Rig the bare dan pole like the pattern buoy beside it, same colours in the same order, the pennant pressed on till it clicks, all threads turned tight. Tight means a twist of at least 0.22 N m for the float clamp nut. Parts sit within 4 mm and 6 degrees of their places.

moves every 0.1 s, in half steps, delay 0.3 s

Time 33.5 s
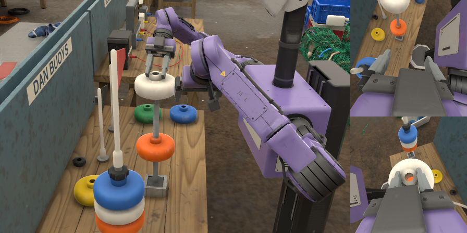C529 R489635562486564424402500518043e535642665 L520621499494578562600500509094e577623419

R504508501
R507518503
R507536503
R504548501e512520510
R502558500
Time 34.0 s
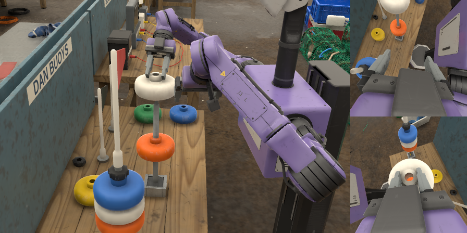C529 R489636562486564424402500518043e536642666 L520621499494578562600500509094e577623419

R500560500
R500560500
R500564500
R502576500
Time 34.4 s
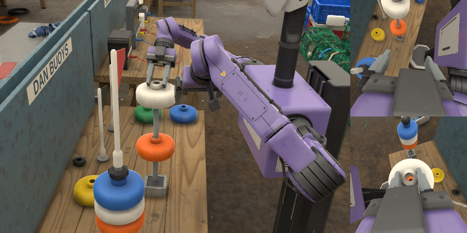C529 R490646562486564424402500518043e539646668 L520621499494578562600500509094e577623419

R500590500
R500602500
R500606502
R502598502e518526507
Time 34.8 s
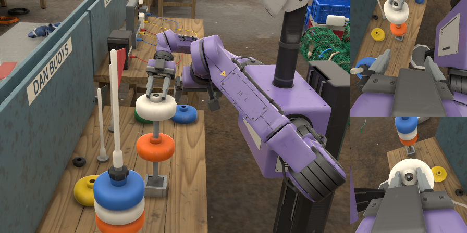C529 R490661562486564424402500518043e542649670 L520621499494578562600500509094e577623419

R502584502
R500564500
R500546500
R500532500
